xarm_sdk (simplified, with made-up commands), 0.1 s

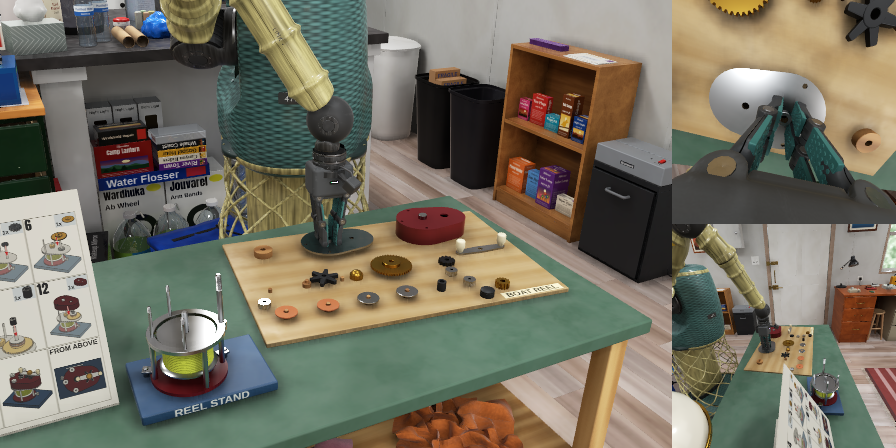R 531 79 40, 0 0 -100, 31 -95 0, 14. Camera 1755 49 631, -91 3 -42, 3 100 2
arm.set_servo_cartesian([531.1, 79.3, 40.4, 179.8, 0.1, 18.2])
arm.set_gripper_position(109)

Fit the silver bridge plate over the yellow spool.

arm.set_servo_cartesian([531.2, 79.2, 46.2, 179.8, 0.0, 18.2])
arm.set_gripper_position(49)
